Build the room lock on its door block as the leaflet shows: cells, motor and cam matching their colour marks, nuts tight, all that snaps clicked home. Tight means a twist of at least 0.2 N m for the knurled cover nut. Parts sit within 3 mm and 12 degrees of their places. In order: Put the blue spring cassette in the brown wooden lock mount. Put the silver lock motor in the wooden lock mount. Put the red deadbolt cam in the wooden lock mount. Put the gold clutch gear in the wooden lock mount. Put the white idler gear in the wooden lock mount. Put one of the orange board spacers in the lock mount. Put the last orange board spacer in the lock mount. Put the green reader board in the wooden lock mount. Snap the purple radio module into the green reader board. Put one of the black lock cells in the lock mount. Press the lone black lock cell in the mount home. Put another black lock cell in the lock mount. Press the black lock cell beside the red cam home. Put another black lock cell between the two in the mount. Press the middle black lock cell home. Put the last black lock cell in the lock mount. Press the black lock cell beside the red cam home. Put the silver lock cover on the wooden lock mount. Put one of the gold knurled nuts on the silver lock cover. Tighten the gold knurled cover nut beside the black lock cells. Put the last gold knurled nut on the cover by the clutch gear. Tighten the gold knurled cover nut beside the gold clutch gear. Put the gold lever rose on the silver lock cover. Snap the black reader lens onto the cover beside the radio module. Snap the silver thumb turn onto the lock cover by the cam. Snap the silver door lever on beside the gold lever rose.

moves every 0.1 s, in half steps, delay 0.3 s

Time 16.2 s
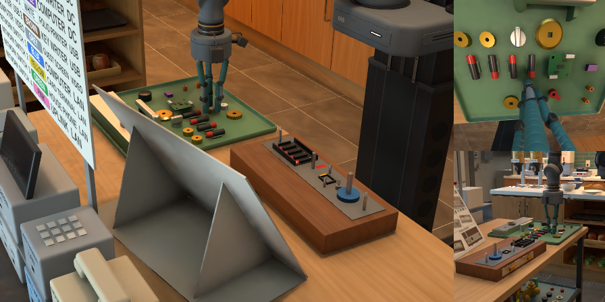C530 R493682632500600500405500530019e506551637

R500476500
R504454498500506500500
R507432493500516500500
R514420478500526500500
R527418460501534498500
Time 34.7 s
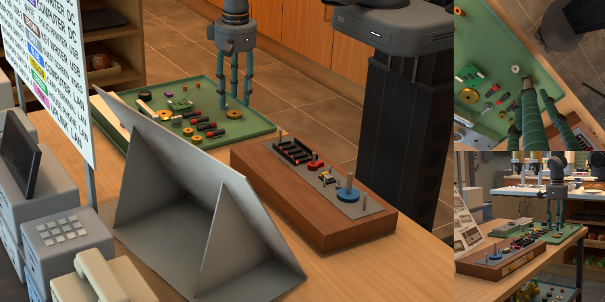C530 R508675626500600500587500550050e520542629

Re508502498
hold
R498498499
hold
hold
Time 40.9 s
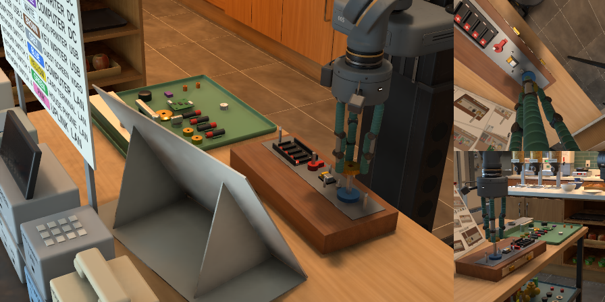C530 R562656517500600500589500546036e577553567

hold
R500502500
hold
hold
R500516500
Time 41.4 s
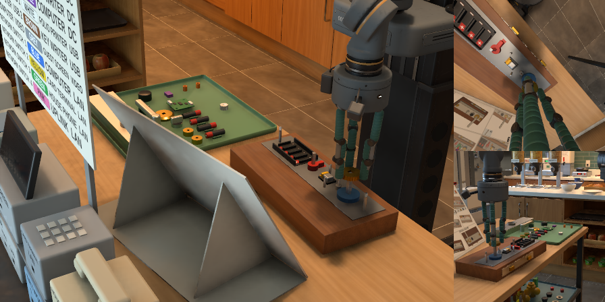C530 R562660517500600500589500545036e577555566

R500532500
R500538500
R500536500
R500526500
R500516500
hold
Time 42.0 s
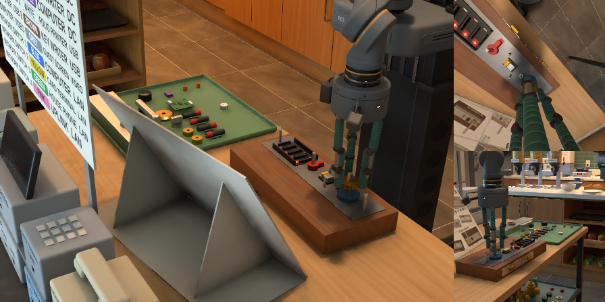C530 R562666518500600500589500545036e576558564

hold
R500504500500500500510
R500504500500500500508
hold
hold
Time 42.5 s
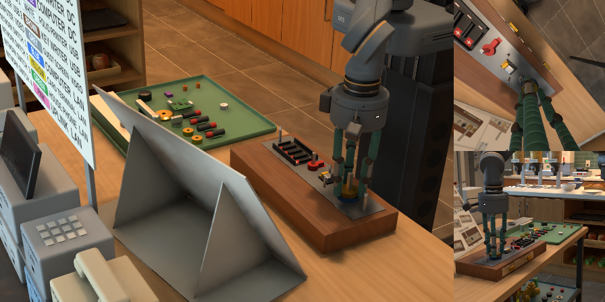C530 R562669517500600500589500545036e576560563

R500496500
R500482500
R499466502
R498450503
R496440510
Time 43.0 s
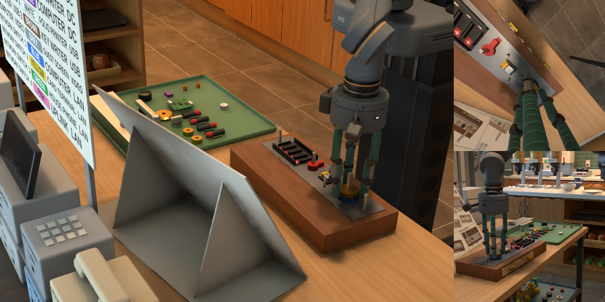C530 R562670517500600500589500545044e576560563

R486444531501496498500
R472456558501494498500
R459472578502492501500
R453484591502490501500
R453492596503490499500
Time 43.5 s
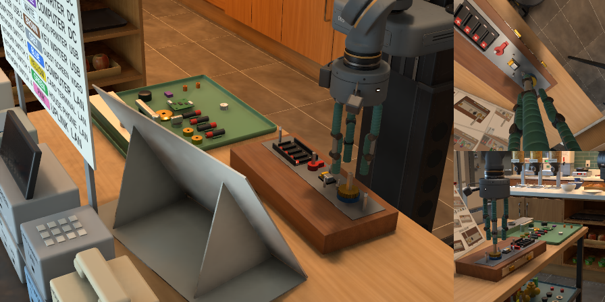C530 R561656521500600499588500547044e576551569

R453498596503490499500
R451500599503488499500
R453500596503486499500
R453500596503486499500e475480548
R452502597502486501500
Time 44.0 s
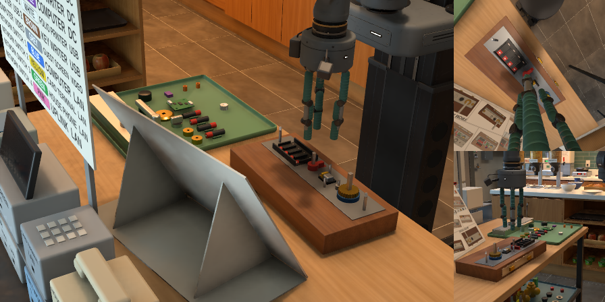C530 R548652545500600499584501554044e569538584

R453500596502486501500
R453500596503486499500
R452500597503486499500
R453500596503486499500
R452500597502486501500
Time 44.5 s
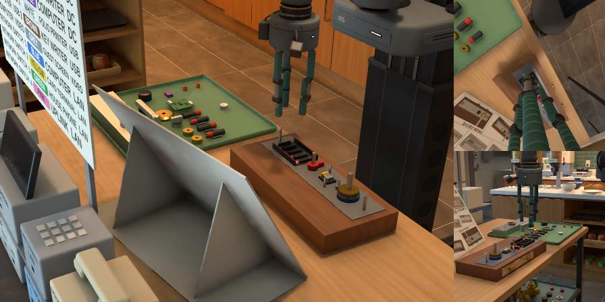C530 R535652571500600499576501565044e562532599

R452502597502486501500
R452500597503486499500
R453500596503486499500
R453502596502488501500
R453508596502488501500
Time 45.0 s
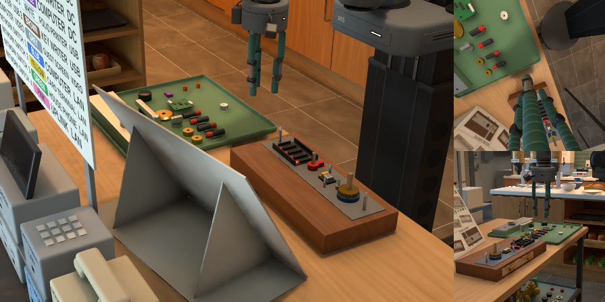C530 R522652598500600499566501575044e551529614

R454520594503488499500
R457536586502490501500
R462560573500490500500
R472576558500490500500
R482578536502494501500
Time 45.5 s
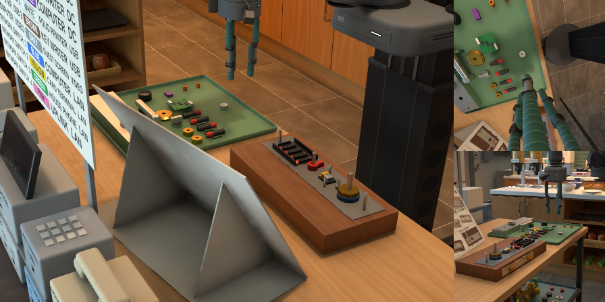C530 R509654624500600500556500583044e539530630

R492570516
R498554503
R499534497
R499518497e494514494
Re506506494
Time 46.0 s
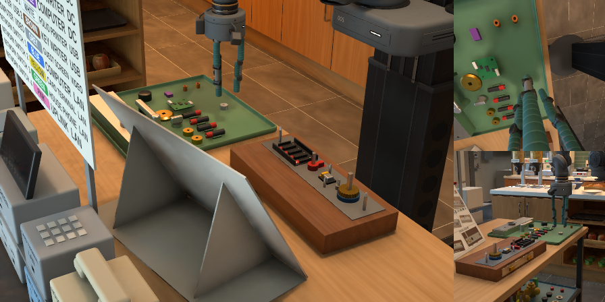C530 R502673638501600500550500586044e518542639

R500500500
hold
hold
hold
hold
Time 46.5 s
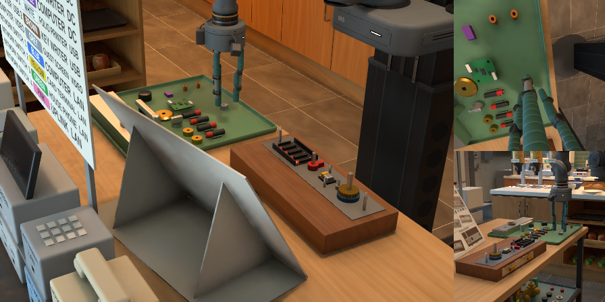C530 R502678638500600500551500586044e515546638

R501508498
R500516500
R499520502e494518499
R499516502e499516497
R500508500e497510501
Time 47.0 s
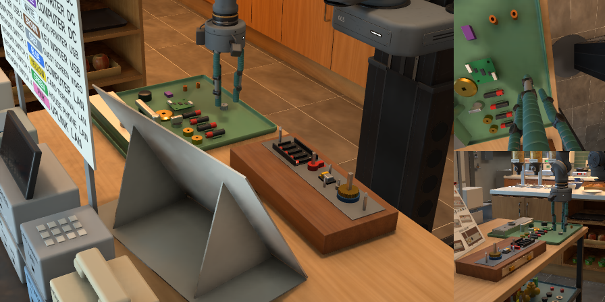C530 R502679638500600500550500586044e515547638

R500504500e498504499
Re499502502
hold
hold
R501500498500500500465
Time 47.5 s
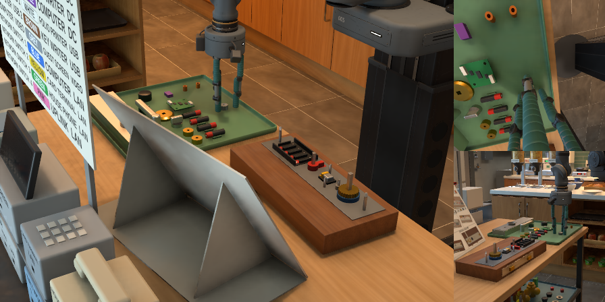C530 R502682638500600500550500586044e514550638

hold
R500500500
hold
hold
hold
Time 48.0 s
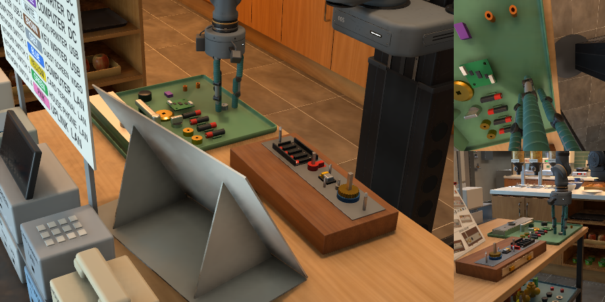C530 R502682638500600500550500586036e513550638

hold
hold
hold
hold
R500496500
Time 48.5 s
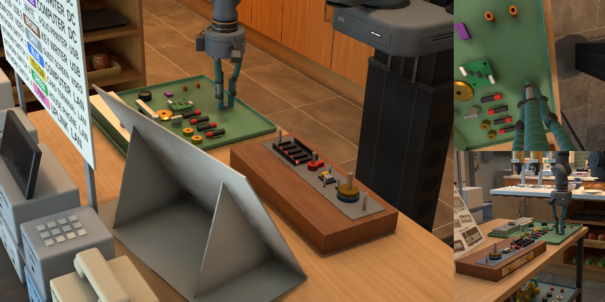C530 R502682638500600500550500586019e513550638

R500482500
R500464500
R501440498
R504420493
R514410478
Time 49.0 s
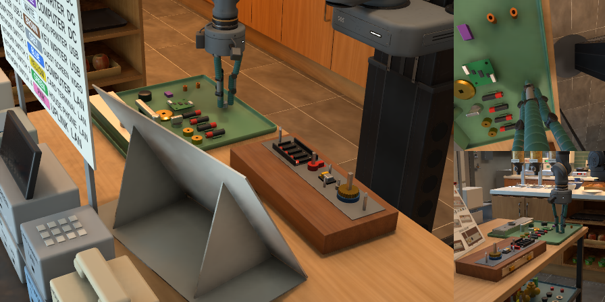C530 R502679638500600500550500586018e515549638

R521410459
R531426437
R540448419501502498500
R544470410
R547484404
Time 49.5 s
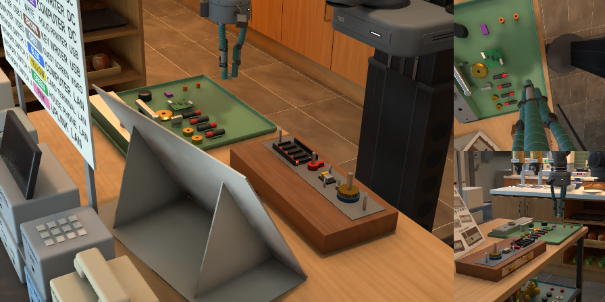C530 R505657631499600500551501586018e533533634

R547494400498502499500
R547498400
R549500401
R548500403
R548500403
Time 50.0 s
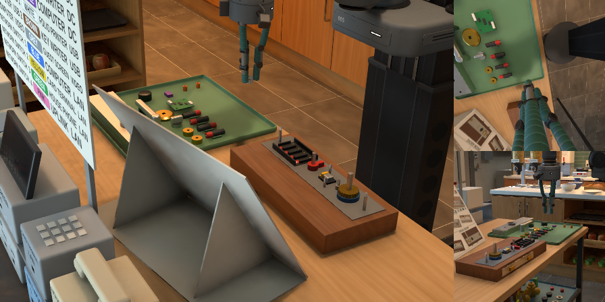C530 R518651606500600501552499585018e549529620

R548500403498502499500
R548500403
R548500403
R549500401497500501500
R549500401
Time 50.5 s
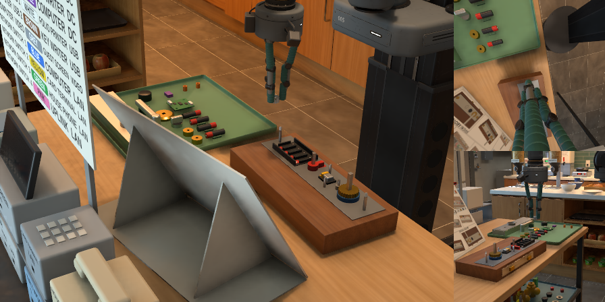C530 R531651579500600501553499585018e559531604

R548500403497502501500
R545500403
R545502403
R547506404
R548514407
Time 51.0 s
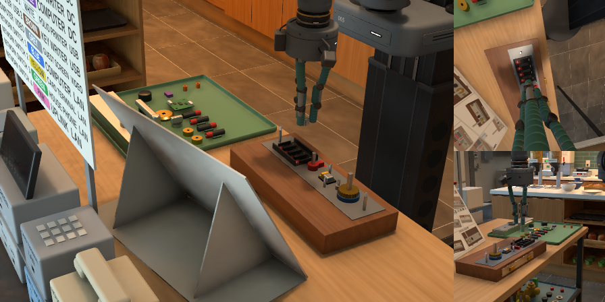C530 R545651552500600501554499584018e568536589

R544524412
R529538438
R516548463
R505544484
R500532496
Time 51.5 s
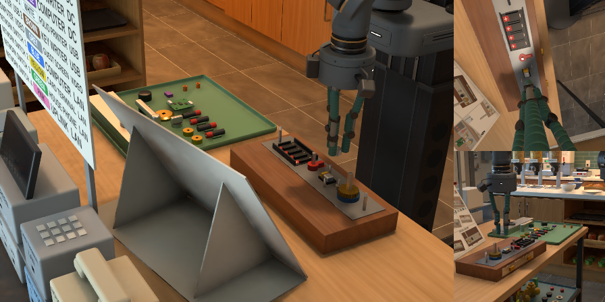C530 R558655527499600502554499584018e574546574

R497516501498500499500
hold
hold
R499500502
hold
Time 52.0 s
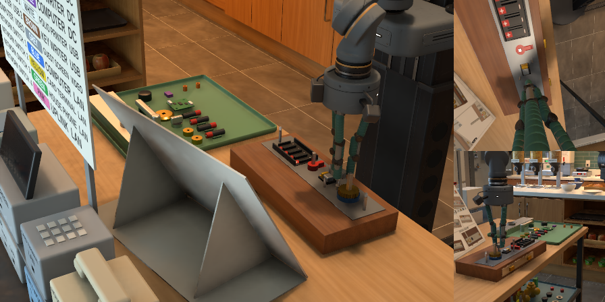C530 R559664524500600500554500584018e575553568

hold
R500510500
R499518502
R499520502
R500518500
R500516500
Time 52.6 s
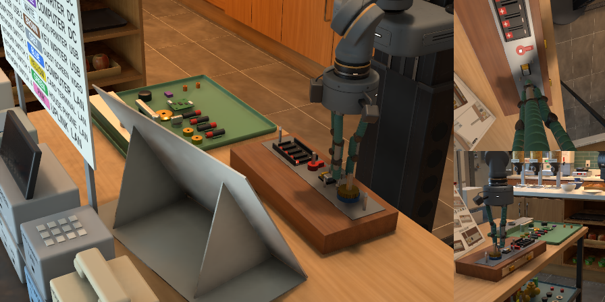C530 R559665525500600500554500584018e574554568

R500512500
hold
hold
R500504500500502500510
R500504500500502500506
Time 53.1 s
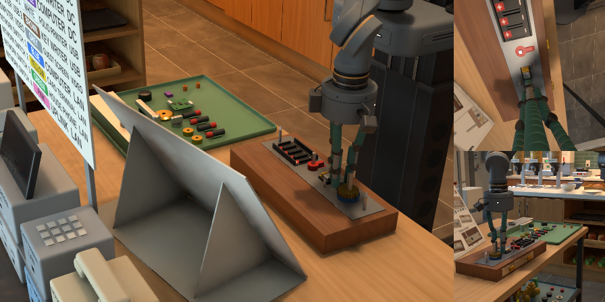C530 R559669525500600500554500584018e574556566

R500504500500500500500
hold
R499492502
R500476500
R499456502
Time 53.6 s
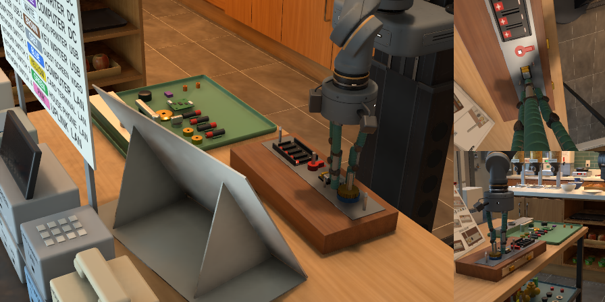C530 R559669525500600500555500584024e574556566

R499442506
R488442523
R473452552
R460468576
R453482591
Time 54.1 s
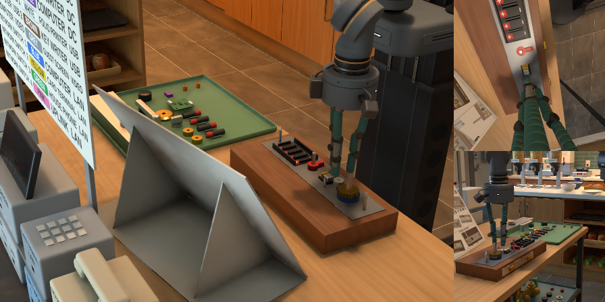C530 R558661525500600500554500584025e575551570

R452492597
R452496597503498499500
R451498599
R451500599
R451502599
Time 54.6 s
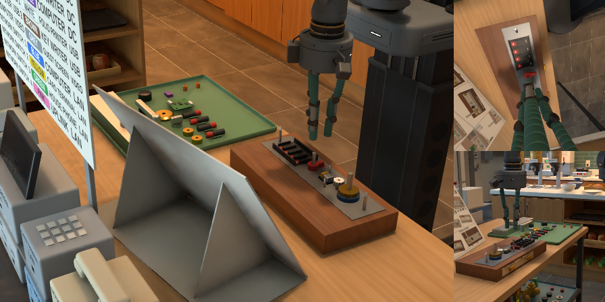C530 R548652546500600499554501584025e569539584

R450502601e471486550
R450500596503498499500
R452500597
R449500598
R450500601502500501500
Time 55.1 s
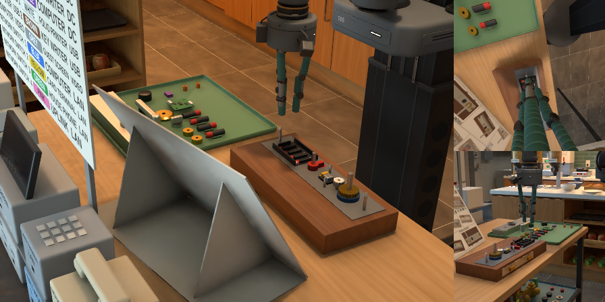C530 R534652573500600499554501584025e561533600

R451500599
R453500600
R451500599503498499500
R449500598
R451500599
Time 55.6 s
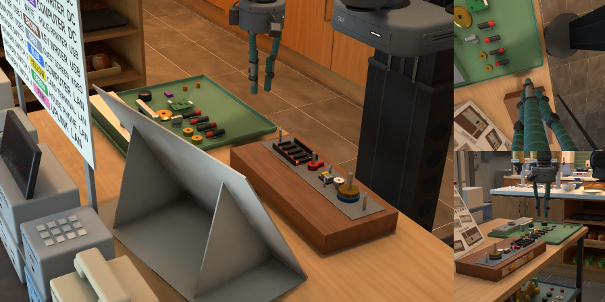C530 R520652600500600499553501585025e551530615

R451500599
R452500597
R452500597502498501500
R452502597
R451502599
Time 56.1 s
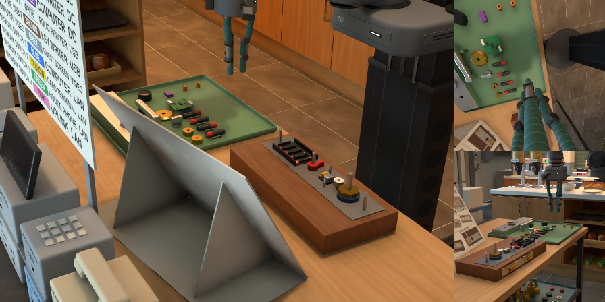C530 R506652627500600500552500586025e540530631

R452510597
R453522596
R457542586
R463564571502498501500
R473578552
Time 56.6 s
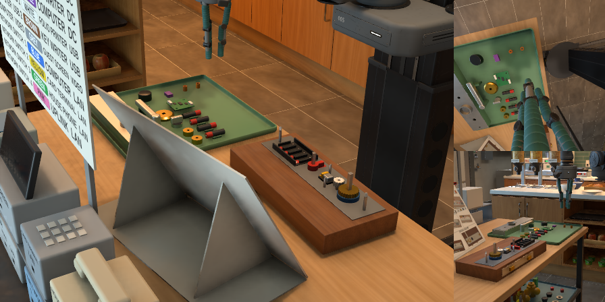C530 R493653654500600500551500586025e529533649

R482578529
R493564512
R499546502
R499526497
R499510497
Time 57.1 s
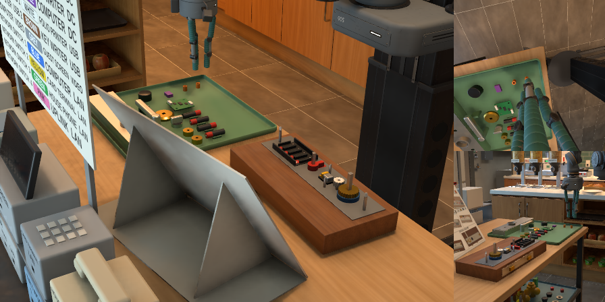C530 R484670671501600500550500587025e512546663

hold
hold
R500500500
hold
hold
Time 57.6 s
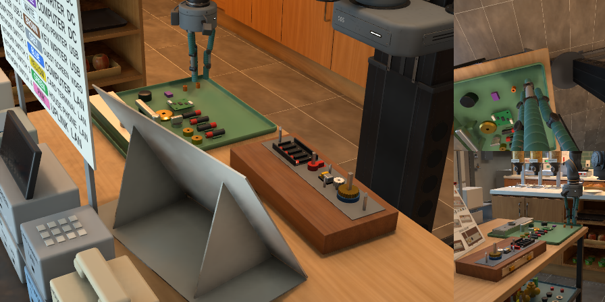C530 R484677672500600500550500586025e509550664

R498508496
R497516493
R499520494
R498518499
R499510502
hold
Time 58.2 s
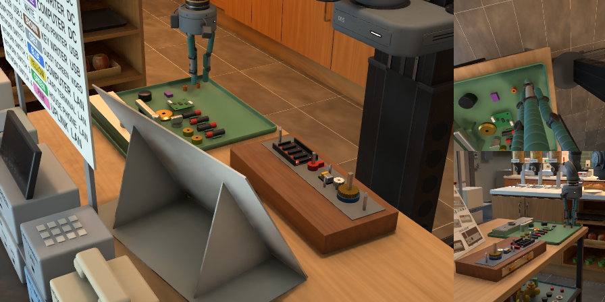C530 R484680671500600500550500587025e508552664

hold
hold
hold
R500500500500500500475
hold
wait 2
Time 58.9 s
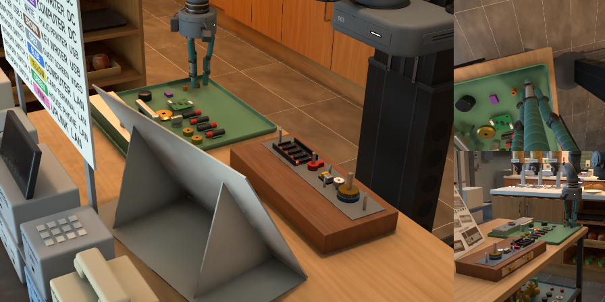C530 R483681671500600500550500586025e506553664

hold
hold
hold
hold
R500492500
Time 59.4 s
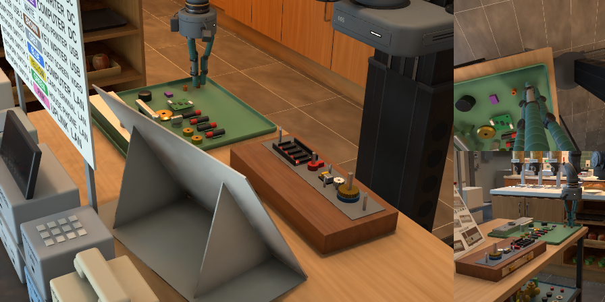C530 R483681671500600500550500586010e506553664

R500476500
R501454498500498500500
R502432497500496500500
R508416486498492499500
R516410470499490497500
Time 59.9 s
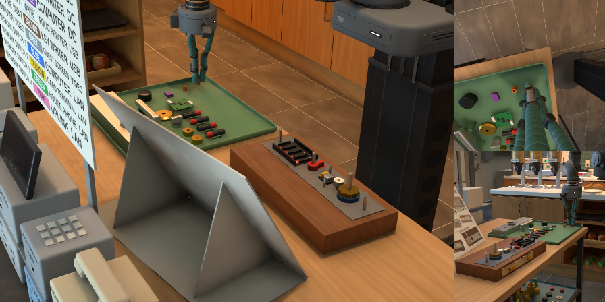C530 R483678671500600500550500587010e508551664

R524418449501490498500
R532436428501488498500
R539458414499488497500
R543476407499486497500
R545490403499486497500
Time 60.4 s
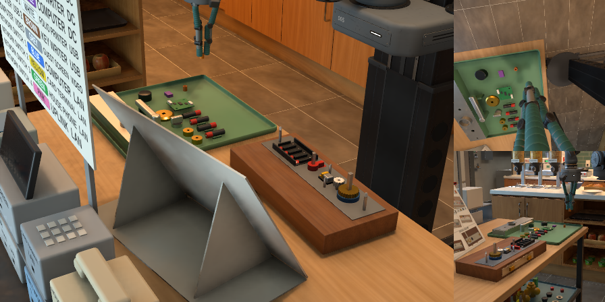C530 R487655663499600500543500590010e522536656

R546496402498486499500
R544500402498484499500
R544500405498484499500
R545500403498484499500
R544500402500484500500
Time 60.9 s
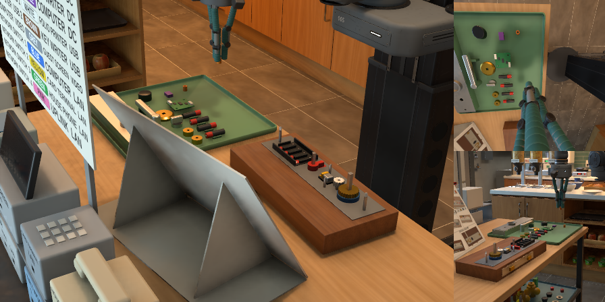C530 R500650637500600500531500595010e535530640

R545500403500484500500
R545500403498484499500
R544500405498484499500
R544500405498484499500
R544500402498486499500
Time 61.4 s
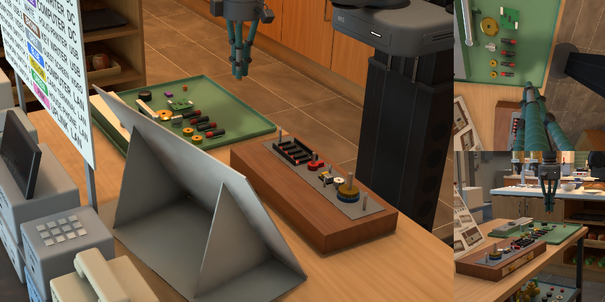C530 R512650610500600501516499599010e545529624

R546500402498486499500
R545500403497484501500
R544500405497484501500
R544500402498486499500
R545500403498486499500
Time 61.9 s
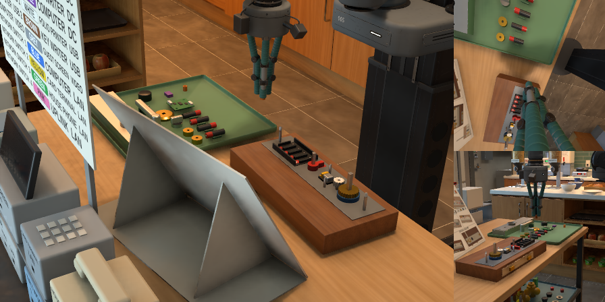C530 R525650584500600501501499600010e553531608

R545500403497486501500
R545500403497488501500
R545500403498488499500
R544504405498490499500
R543510407497492501500
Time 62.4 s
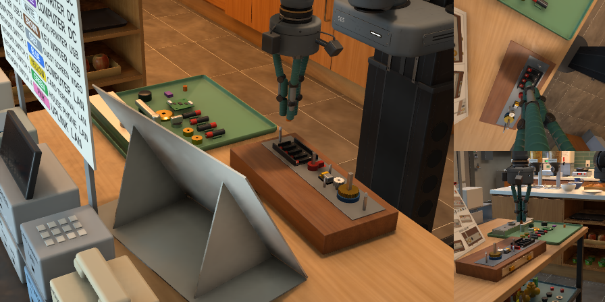C530 R537651557500600501487499599010e561535593

R543518407497492501500
R535528423
R522542448
R510544473
R501536491
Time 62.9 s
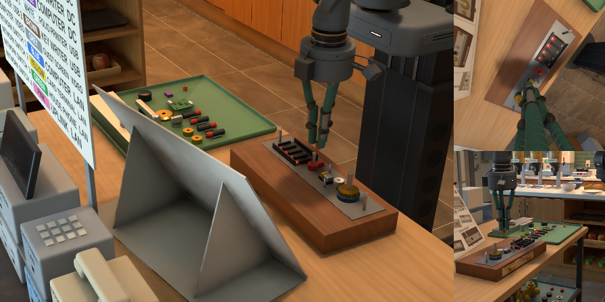C530 R550654532500600501479499598010e568544577

R498524499
hold
hold
R499500502
hold
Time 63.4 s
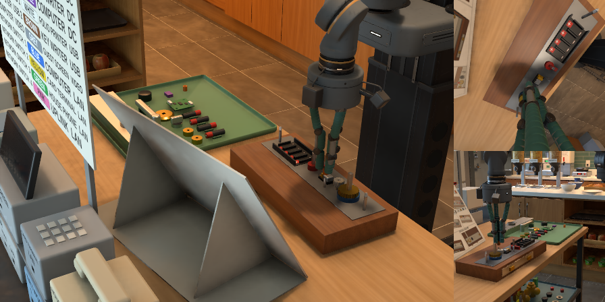C530 R552663526500600500479500598010e568552570

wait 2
R501508498
R501516498
R501518498
R500514500
hold
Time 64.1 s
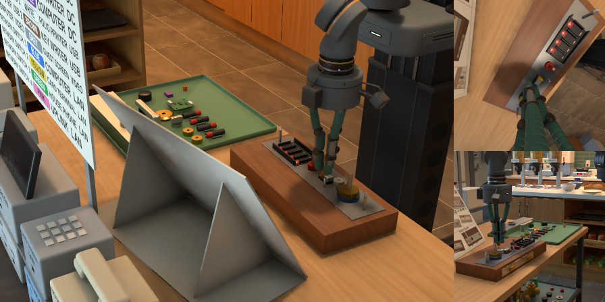C530 R552664526500600500479500598010e568553570

hold
hold
R500508500
R500516500
R500516500
